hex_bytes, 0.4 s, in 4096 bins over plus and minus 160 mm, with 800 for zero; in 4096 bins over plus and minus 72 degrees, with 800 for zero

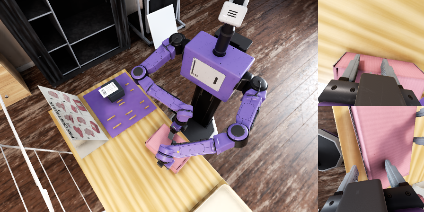R 112 1092 438, -18 96 -20, -64 -27 -72, 70. L 50 1131 271, 0 100 0, -74 0 67, 56. Base. Camera 2000, 2 87 50, 100 -2 0

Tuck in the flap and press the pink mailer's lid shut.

7FE7868DE8327FF7FE41B80080080080080080067B800800800
